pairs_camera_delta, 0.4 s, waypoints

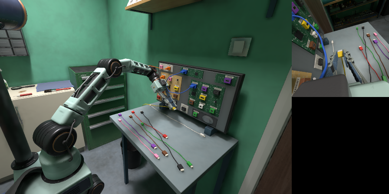R 162 51 829, 46 81 -35, -80 21 -56, 22. Base. Camera 488, 2 -93 -37

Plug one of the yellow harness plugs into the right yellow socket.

position x=+15 y=+50 z=-41 rotation rx=+0.3 ry=-19.0 rz=-6.6 grip=-22 | base forward=+0 left=+0 turn_left=+0.0
